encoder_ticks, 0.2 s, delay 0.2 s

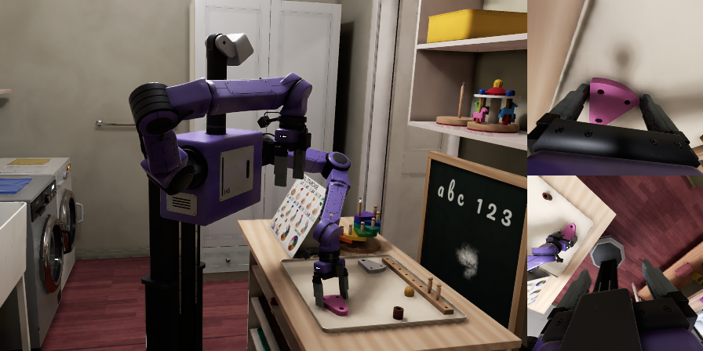R joints 151 47 61 114 -10 -114 95, 385 -175 1258, 0 0 -100, 0 -100 0, 94. L joints 78 41 65 112 -105 -67 75, 419 115 820, 17 -8 -98, 45 89 0, 94. Torso joints 830. Base. Camera 865 -1234 1505, -45 87 -21, 88 47 3
3771,2588,2737,3345,1938,747,3125,94,2934,2514,2784,3322,855,1282,2902,94,830,0,0,2048

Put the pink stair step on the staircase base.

3771,2588,2737,3344,1938,747,3125,94,2938,2523,2783,3324,858,1285,2889,72,830,0,0,2048
